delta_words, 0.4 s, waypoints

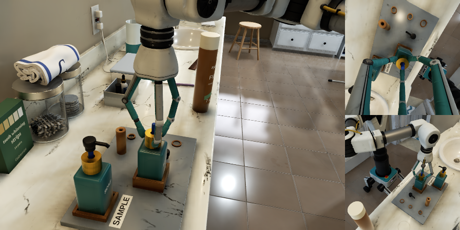R -18 351 485, 0 100 0, 95 0 -31, 34, tips 0 -23 200, 20 12 200, -21 11 200. Base. Camera 497, 4 52 85, 100 -7 0

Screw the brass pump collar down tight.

R down 1 cw 28 close 17t500514495i482489493m518489493 B500500500
